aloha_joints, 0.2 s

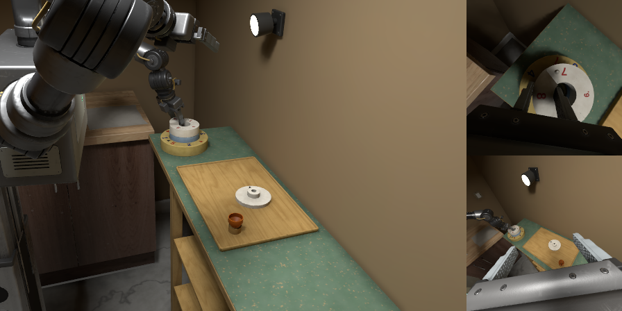R joints 146 48 -88 141 -50 4 -26, 396 -97 583, 57 66 -50, 78 -62 7, 110. L joints 90 81 -112 107 -56 -28 -33, 450 593 111, 34 25 -91, 58 -82 0, 40. Torso joints 866. Base. Camera 254 -1030 797, 24 86 -46, 97 -23 6
[1.569, 1.410, -1.946, 1.870, -0.974, -0.485, -0.584, 0.37, 2.553, 0.830, -1.543, 2.457, -0.865, 0.077, -0.459, 1.00, 0.866, 0.000, 0.000, 0.000]

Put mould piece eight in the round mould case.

[1.543, 1.400, -1.954, 1.859, -0.937, -0.494, -0.593, 0.28, 2.553, 0.831, -1.543, 2.457, -0.864, 0.076, -0.460, 1.00, 0.866, 0.000, 0.000, 0.000]
